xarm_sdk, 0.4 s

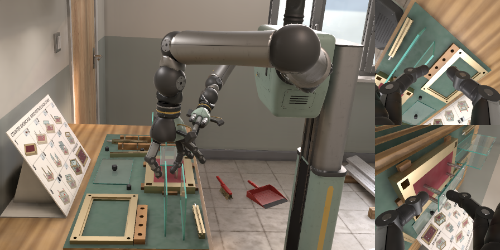R 350 -122 116, 33 79 -52, -7 57 82, 25, tips 0 -22 145, 23 100 131, 0 20 146, -23 99 133. L 457 385 219, 0 -1 -100, 82 57 0, 26, tips 0 23 145, 23 -102 129, 0 -21 146, -23 -99 132. Base. Camera 479 1323 656, -7 -95 -32, -100 6 5
right.set_servo_cartesian([349.6, -121.6, 116.4, 122.3, 13.9, 165.9])
right.set_gripper_position(170)
right.move_thumb(0.0, -22.4, 144.8)
right.move_index(23.0, 100.4, 131.1)
right.move_middle(0.0, 20.5, 146.3)
right.move_ring(-23.0, 98.5, 132.8)
left.set_servo_cartesian([457.2, 384.8, 218.6, -179.9, 0.4, 124.7])
left.set_gripper_position(173)
left.move_thumb(0.0, 22.8, 144.7)
left.move_index(23.0, -102.3, 129.1)
left.move_middle(0.0, -20.6, 146.3)
left.move_ring(-23.0, -99.3, 132.1)
base.move(0.0, 0.0, 0.0)

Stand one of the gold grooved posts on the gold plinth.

right.set_servo_cartesian([350.1, -129.7, 113.7, 125.5, 13.7, 170.8])
right.set_gripper_position(171)
right.move_thumb(0.0, -22.1, 144.5)
right.move_index(23.0, 103.0, 128.6)
right.move_middle(0.0, 20.8, 146.4)
right.move_ring(-23.0, 102.0, 129.3)
left.set_servo_cartesian([457.2, 385.0, 218.5, -179.9, 0.4, 124.7])
left.move_thumb(0.0, 22.4, 144.6)
left.move_index(23.0, -102.0, 129.3)
left.move_middle(0.0, -21.6, 146.3)
left.move_ring(-23.0, -103.2, 128.4)
base.move(0.1, 0.0, 0.0)
